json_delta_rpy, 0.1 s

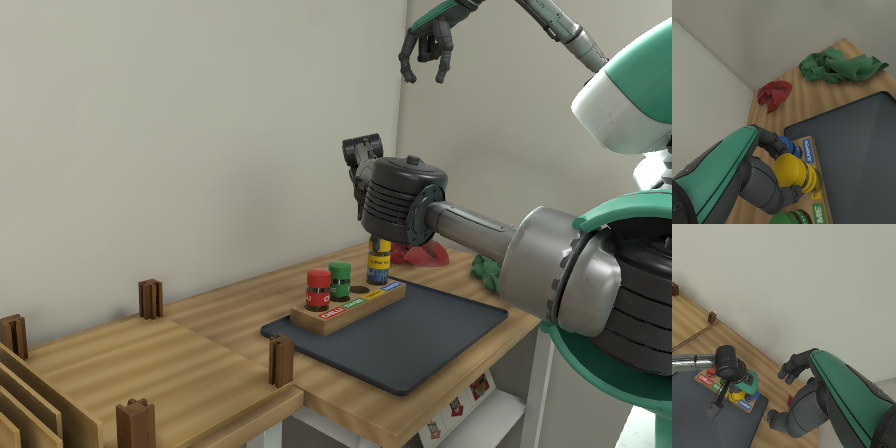R 513 -169 489, -1 -1 -100, 100 1 -1, 45, tips 16 17 124, 24 77 125, 7 77 125, -10 40 66, -21 39 60. L 584 -164 154, -2 1 -100, -32 95 1, 37, tips 18 -17 124, 23 -71 125, 6 -68 125, -10 -43 56, -22 -42 51. Base. Camera 6 745 449, 59 -77 -24, -79 -62 5

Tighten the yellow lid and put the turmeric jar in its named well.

{"left": {"position": {"x": 13.9, "y": 0.2, "z": -4.0}, "rotation": {"roll": -0.2, "pitch": -0.4, "yaw": 7.0}, "grip": 0.23, "thumb": {"thumb_x": -0.3, "thumb_y": 1.0, "thumb_z": 0.1}}}
